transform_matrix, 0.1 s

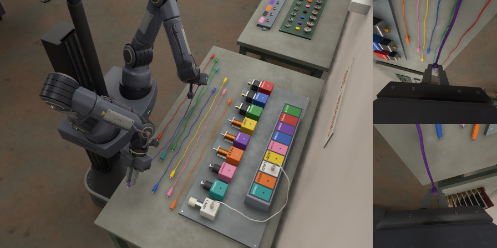R 334 -335 153, -1 -58 -82, 98 -18 11, 14. L 358 246 153, 2 58 -81, -98 -16 -13, 14. Base. Camera 768 -756 1262, -26 54 -80, 90 43 0
right matrix: 0.213 0.977 -0.014 0.334 0.796 -0.182 -0.577 -0.335 -0.567 0.111 -0.816 0.153; gripper: 0.014
left matrix: 0.205 -0.979 0.019 0.358 -0.798 -0.156 0.582 0.246 -0.567 -0.134 -0.813 0.153; gripper: 0.014
base: 0.000 0.000 0.000

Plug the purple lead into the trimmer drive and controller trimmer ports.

right matrix: 0.293 0.956 0.004 0.363 0.840 -0.256 -0.478 -0.311 -0.456 0.143 -0.878 0.175; gripper: 0.000
left matrix: 0.306 -0.951 0.037 0.395 -0.834 -0.249 0.492 0.257 -0.459 -0.181 -0.870 0.175; gripper: 0.000
